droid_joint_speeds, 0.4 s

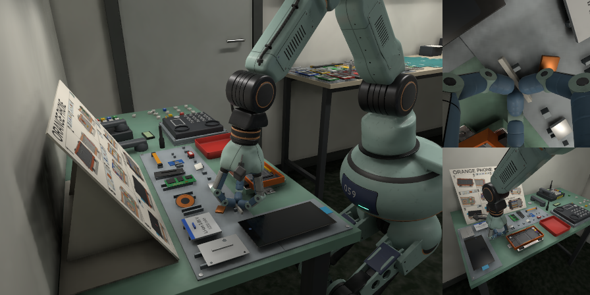R joints -14 19 103 -8 39 78, 490 110 1, 14 0 -99, 50 -86 8, 6, tips 0 -11 132, 10 6 132, -9 4 132. Torso joints 119. Base. Camera 739 673 394, -34 -86 -38, -92 38 -4

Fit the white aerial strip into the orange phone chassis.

[0.00, -0.11, 0.01, -0.02, 0.10, 0.00, 0.98, 0.000, 0.000, 0.000, 0.000, 0.000, 0.000, 0.000, 0.000, 0.000, 0.000, 0.000, 0.000, 0.000]
